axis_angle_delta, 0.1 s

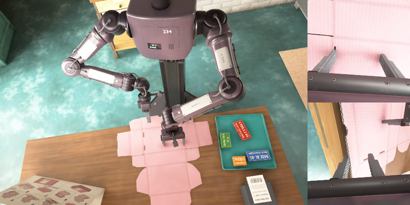R 351 -77 62, 55 14 -82, 80 21 57, 41. L 463 74 16, 17 5 -98, 26 -97 0, 95. Base. Camera 836 173 1207, -45 -18 -88, -15 98 -12

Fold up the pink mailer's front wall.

right position: 2.4 0.6 1.4; rotation: -0.24 0.97 0.00 2.0; gripper: 4.0
left position: -0.1 0.0 -1.1; rotation: 0.42 0.56 -0.71 0.2; gripper: 9.5
base: 0.0 0.0 0.0
